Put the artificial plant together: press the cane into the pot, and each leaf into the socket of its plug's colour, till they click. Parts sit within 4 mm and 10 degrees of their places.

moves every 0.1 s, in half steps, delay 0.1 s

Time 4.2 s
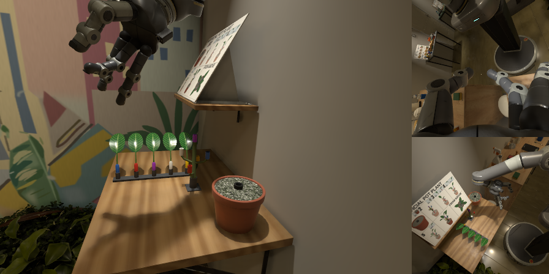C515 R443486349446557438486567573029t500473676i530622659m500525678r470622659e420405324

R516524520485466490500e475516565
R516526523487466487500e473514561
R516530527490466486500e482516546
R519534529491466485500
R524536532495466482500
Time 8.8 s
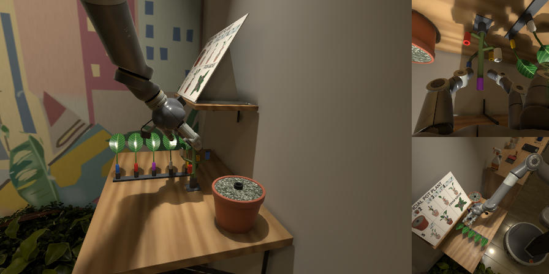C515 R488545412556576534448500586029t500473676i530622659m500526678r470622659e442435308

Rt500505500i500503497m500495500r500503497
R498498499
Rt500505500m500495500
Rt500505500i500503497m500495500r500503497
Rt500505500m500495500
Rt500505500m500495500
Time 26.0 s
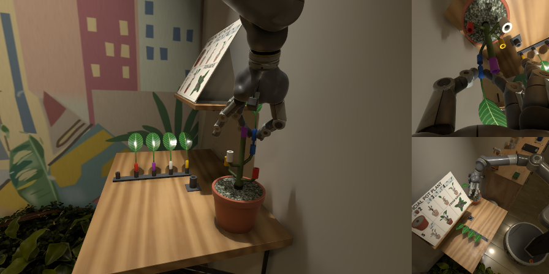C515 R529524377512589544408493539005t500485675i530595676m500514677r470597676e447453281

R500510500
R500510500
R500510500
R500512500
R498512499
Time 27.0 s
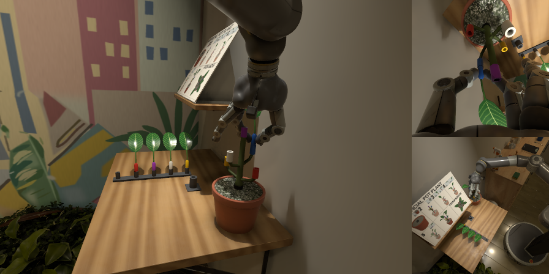C515 R529528377512589545408493539005t500486675i530595676m500514677r470597676e448455281

R502502501499500502500
R500502500
R500504500
hold
hold
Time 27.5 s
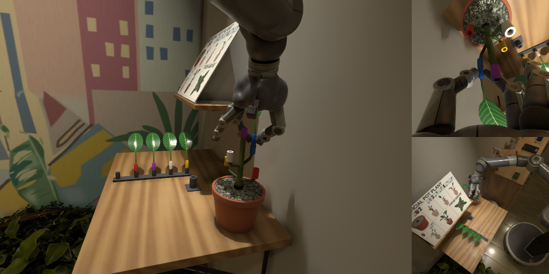C515 R529528377512589544408493539005t500486675i530595676m500514677r470597676e447454281

hold
R498502499t500523488m500463479r500499500
R500502500t500507497m500488496r500499500
Rt500499500m500501500r500501500
R498498499t500498500m500502500r500501500
R493486496t500497500m500502500
R487470491501500498500t500496500i500502499m500503500r500501499
R473448487500496496500t500494500i500515492m500505500r500514492
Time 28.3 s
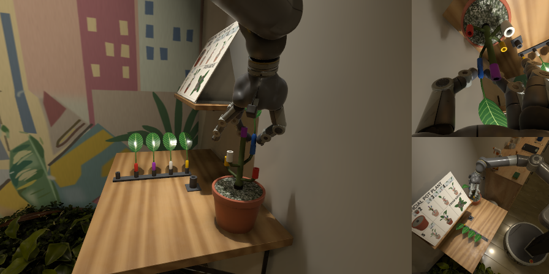C515 R529527376512589544408493539012t500482675i530595676m500517678r470597676e447453280

R458438487499492494500t500494500i500517491r500517490
R436444499495488492500t500496500i500516490r500516490e483450460
R416464515492484490500i500515489r500514490e481452466
R408494528491482492500i500512490r500511491e484462480
R408520536490484493500i500509493r500508493e492476497
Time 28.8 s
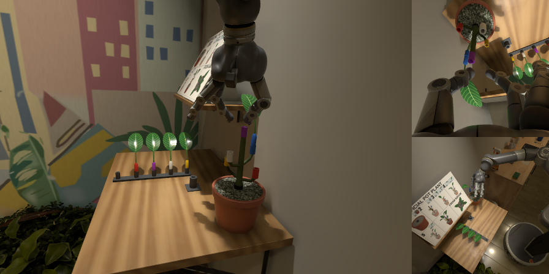C515 R515513376515589543405501531023t500475675i530615664m500522678r470617664e443440270

R414540537491484496500
R420548539491484499500
R422554540493486500500
R423558541492486502500e509512530
R427560539493486503500
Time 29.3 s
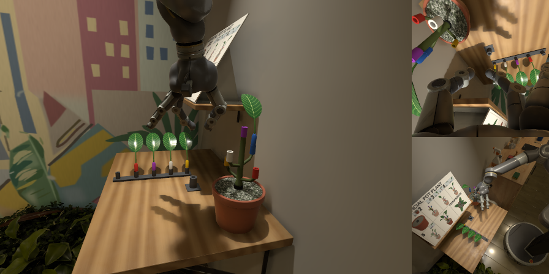C515 R491524386513592537402507517023t500475675i530624657m500522678r470624657e442436273

R427562539493486503500
R429562540494486501500
R428562542496484502500e513530539
R428562542497484505500
R429562540497486505500
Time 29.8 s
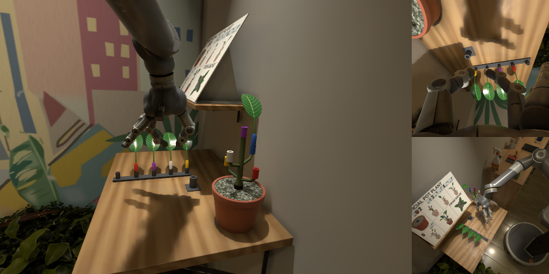C515 R470541397506594533400506502023t500475675i530624657m500522678r470624657e446442284

R430560543498486503500
R429558544498482503500e507538548
R429556544500482504500e506546549
R431554548502482504500
R434550550503482502500
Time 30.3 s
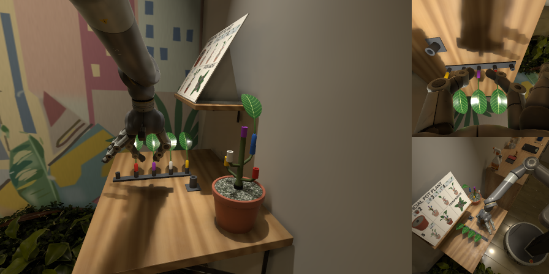C515 R450558409497595531401501487023t500475675i530624657m500522678r470624657e448452297

R442546549503484502500
R460538543503488502500
R476530534504492500500
R486522525503496499500e498528518
R494516517e497520515
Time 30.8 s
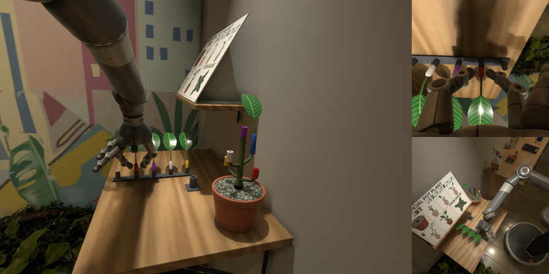C515 R437570421491594533404500474023t500475675i530624657m500522678r470624657e447461310

R496510509
hold
hold
R501498498
hold
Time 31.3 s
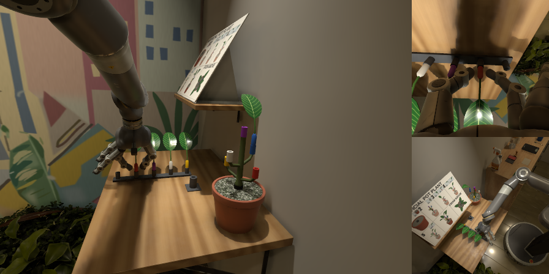C515 R436572424491594533404500473023t500475675i530624657m500522678r470624657e447464312

hold
R500498500t500503501m500496500
Rt500504501m500495500
Rt500504500m500495500
R501498498t500505500m500495500
Rt500505500m500495500
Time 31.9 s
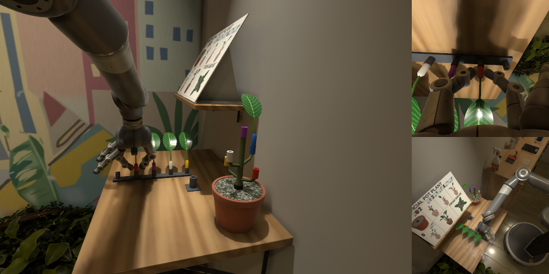C515 R436572424491594533404500473016t500478676i530624657m500518678r470624657e447464312

Rt500505500m500495500
Rt500501500m500498500
Rt500512495i500497503m500480491r500497503
Rt500524487i500493506m500462477r500493506
Rt500533480i500493506m500451465r500493506
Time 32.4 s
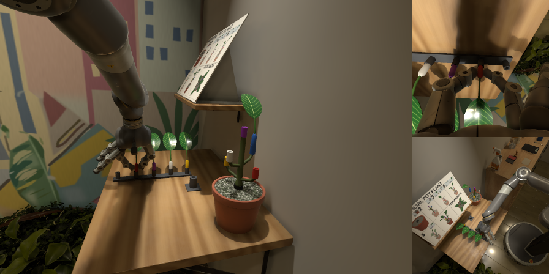C515 R436572424491594533404500473008t500482676i530624658m500514679r470624657e447464312

R502498501t500532482i500492506r500492506
R502486501i500492506r500492506
R503472499i500492506r500492506
R505462496i500492505r500492505
R508458491499502497500i500492505r500492505
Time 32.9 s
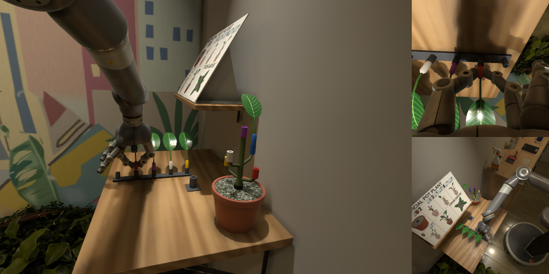C515 R436569424491594533404500473005t500485674i530612667m500513678r470612667e447462312

R522452474499506497500i500494504r500493504e502462471
R535448456499508494500i500493504r500493504e504460450
R549448439498512492500i500496502r500494503
R554454430499514490500
R557456430501514491500i500498501r500496502
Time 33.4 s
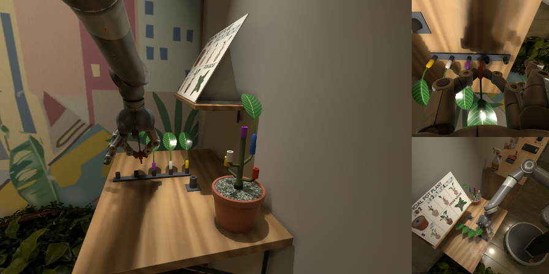C515 R444556415498594533402505480005t500485674i530601674m500513678r470601674e447450302

R558458428500514493500e492460431
R559462426500516493500i500497501r500496501e490466431
R558464428500516493500e487470432
R561466428502514494500e483470434
R562466426502516494500i500497501m500451466e480470435
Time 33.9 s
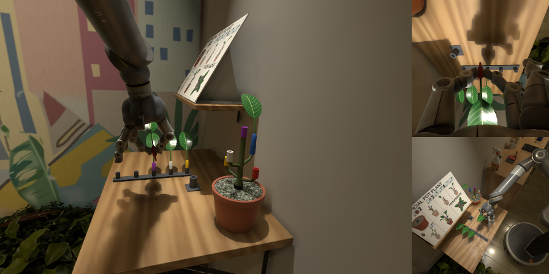C515 R462544393511594533401514495005t500485674i530597675m500513678r470595676e444437278

R564468427503516495500
R564468430502516497500
R567470429504518498500
R571470431506518499500e481496445
R571472434504518500500e483504449
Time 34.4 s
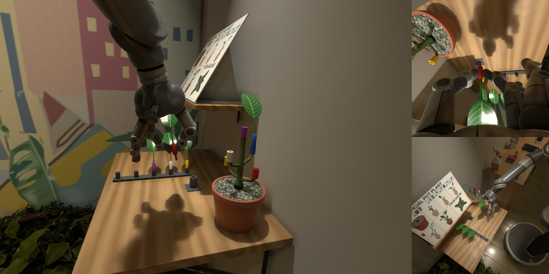C515 R479535375519592534402517510005t500485674i530595676m500513678r470595676e439433264

R576472437505518503500e487508458
R580474442505518508500e492512468
R585476450505520510500e499518483
R592482462507520512500e511528502
R596490476506518513500e521534523
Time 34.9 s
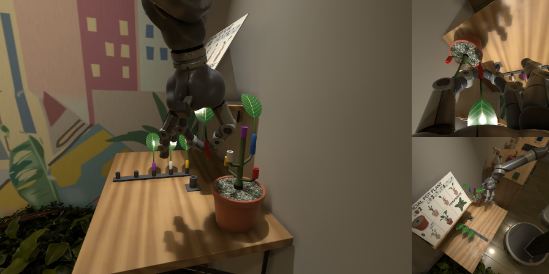C515 R501528358521591535405511528005t500485674i530595676m500513678r470595676e436436254

R592500498503514514500e529538547
R582508513502512511500e534538562
R562512521501508506500e526534555
R544512521501504503500
R529512518
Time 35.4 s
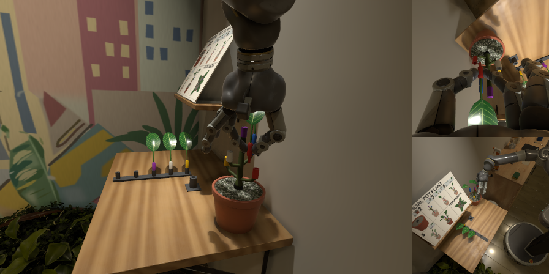C515 R524528358514592536408498540005t500485674i530595676m500513678r470595676e443446266

R519508515
R507504507
hold
R501500498
hold
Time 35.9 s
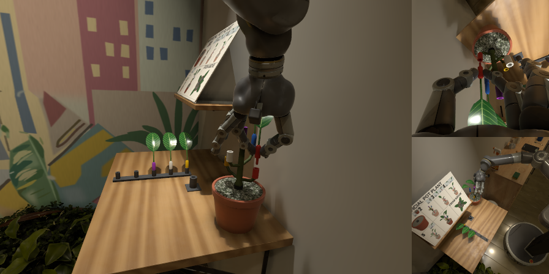C515 R528530361514592536409498540005t500485674i530595676m500513678r470595676e445449272

hold
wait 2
R500500500
R500504500499500502500
R500506500500500504500
R500506500500500504500
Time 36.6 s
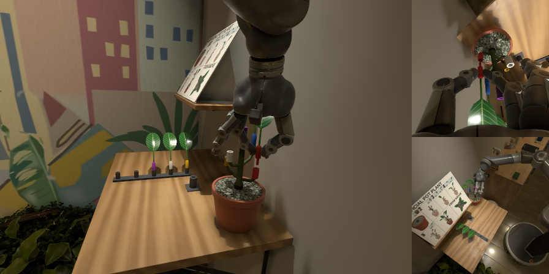C515 R528530361514592536409498540005t500485674i530595676m500513678r470595676e445449272

R498508499
R500508500
R501510498
R501510498
R500510500
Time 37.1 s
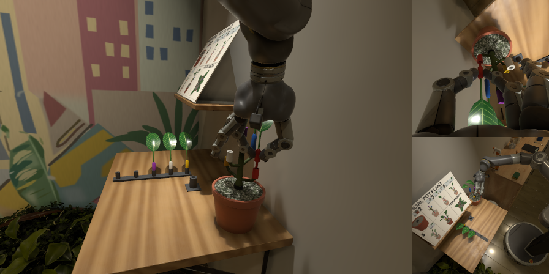C515 R528533361512593536409496540005t500485674i530595676m500513678r470595676e446451273

R500510500t500530484m500451465r500500501
R500512500
R500512500
R498510499
R500510500
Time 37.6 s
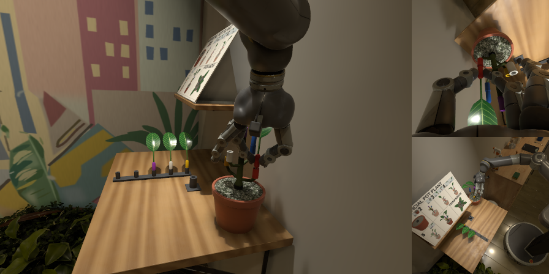C515 R528536361512593535409496540005t500485674i530595676m500513678r470595676e446452274

R500510500
R500514500
R500518500
R500522500
R500526500
